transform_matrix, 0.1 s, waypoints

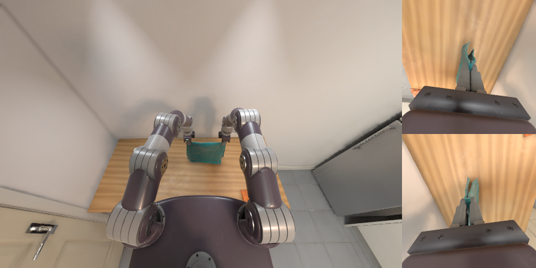R 560 -163 1049, 0 0 -100, -100 0 0, 11. L 561 86 1049, -1 0 -100, 100 -1 -1, 7. Base. Head 0 52. Camera 21 -1 1847, 61 0 -79, 0 -100 0
right matrix: -0.003 -1.000 -0.005 0.560 -1.000 0.003 0.000 -0.163 0.000 0.005 -1.000 1.049; gripper: 0.011
left matrix: 0.007 1.000 -0.005 0.561 1.000 -0.007 -0.002 0.086 -0.002 -0.005 -1.000 1.049; gripper: 0.007
base: 0.000 0.000 0.000
head: -0.001 0.906

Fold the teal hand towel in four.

right matrix: 0.000 -1.000 -0.001 0.566 -1.000 0.000 0.000 -0.166 0.000 0.001 -1.000 1.056; gripper: 0.006
left matrix: 0.035 0.999 -0.003 0.568 0.999 -0.035 0.001 0.084 0.001 -0.003 -1.000 1.057; gripper: 0.005
base: 0.001 0.000 0.001
head: 0.010 0.905
